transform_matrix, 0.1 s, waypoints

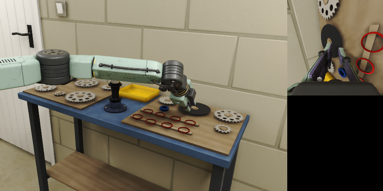R 942 -423 62, 74 0 -67, -67 1 -74, 18. Base. Camera 83 -711 424, 81 47 -35, 51 -86 3
matrix: -0.005 -0.669 0.744 0.942 -1.000 0.006 -0.001 -0.423 -0.003 -0.744 -0.669 0.062; gripper: 0.018
base: 0.000 0.000 0.000

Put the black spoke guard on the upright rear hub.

matrix: 0.000 -0.670 0.742 0.942 -1.000 -0.001 -0.001 -0.423 0.002 -0.742 -0.670 0.058
